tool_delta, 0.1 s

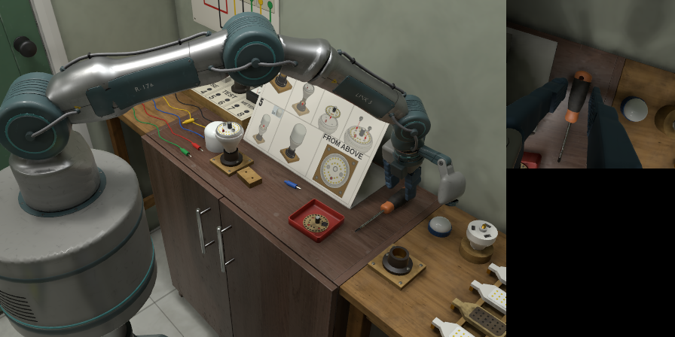R 350 815 928, 19 97 16, 64 1 -77, 38. Base. Camera 863, -2 62 79, 100 4 0

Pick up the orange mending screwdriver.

R495499521499501501500 B500500500
